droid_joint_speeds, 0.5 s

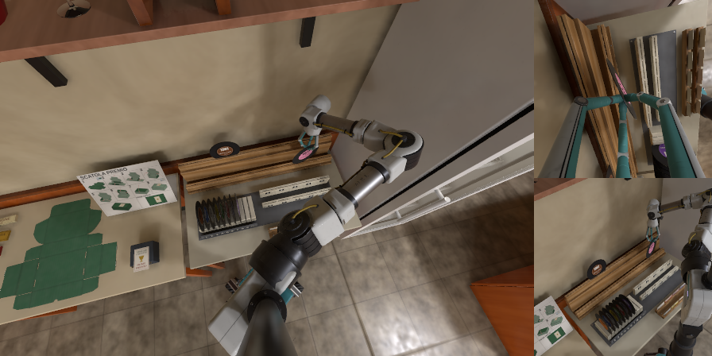R joints 50 111 -70 110 96 -69 -103, 273 -680 314, -1 -1 -100, -24 97 -1, 0, tips 0 -4 198, 5 5 199, -4 2 198. Torso joints 530. Base. Head -49 64. Camera 12 -61 1269, 29 -32 -90, -75 -66 0

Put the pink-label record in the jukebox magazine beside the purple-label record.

[-0.06, -0.13, 0.13, 0.51, -0.22, -0.08, -0.05, 0.86, 0.000, 0.000, 0.000, 0.000, 0.000, 0.000, 0.000, 0.000, 0.000, 0.000, 0.000, 0.000, 0.000, 0.00, 0.00]
